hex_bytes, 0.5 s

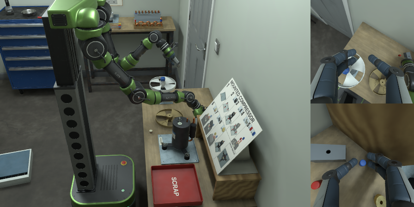R 320 1176 1353, 32 72 -61, -67 -28 -68, 22, tips 0 -20 145, 12 19 147, -12 19 147. L 143 898 1686, 45 85 28, 52 0 -85, 29, tips 0 23 146, 12 -22 146, -12 -22 147. Base. Camera 2017, 0 59 81, 100 -1 0

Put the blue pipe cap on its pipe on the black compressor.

800800800800800800F4F8008747DF8007A27E88007A77E8800800800800800800C50800800800800800800800800800800800800
